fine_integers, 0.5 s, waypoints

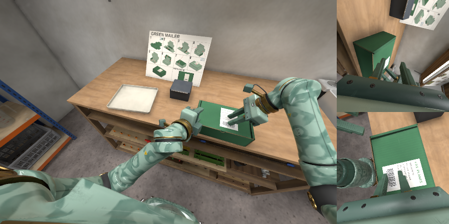R 526 -155 901, 3 48 -88, 100 -4 1, 28. L 479 -13 938, 86 -37 -35, 37 -2 93, 40. Base. Head 17 50. Camera 170 23 1296, 62 19 -77, 29 -96 0
52626,-15522,90091,-19870,-19097,-5192,2800,47912,-1278,93753,15920,12027,6871,4000,0,0,0,2956,8721

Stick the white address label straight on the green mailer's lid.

52529,-15564,88481,-19823,-19081,-5149,2800,47962,-1325,93728,15911,12066,6902,4000,-15,4,-1,2946,8721
